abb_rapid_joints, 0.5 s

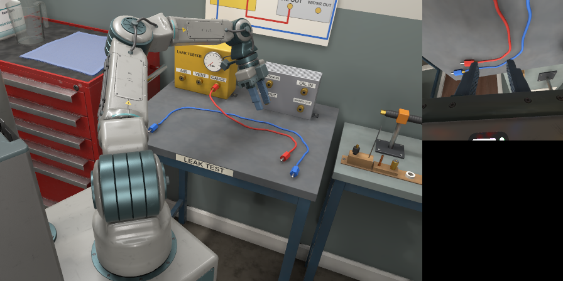R joints -60 69 -75 75 37 71 73, 645 153 114, 11 -48 -87, 98 22 0, 42. Torso joints 518. Base. Camera -205 -432 654, 61 56 -56, 71 -71 5
MoveAbsJ [-59.8,69.1,-75.0,75.4,37.4,71.2,73.0], vmax, fine, tool0;
g_MoveTo 41.9;
Set_torso [518.1];
Set_base [0.0,0.0,0.0];

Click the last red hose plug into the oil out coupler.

MoveAbsJ [-50.8,72.2,-75.6,68.8,38.5,82.1,88.2], vmax, fine, tool0;
Set_base [-0.1,0.0,0.0];
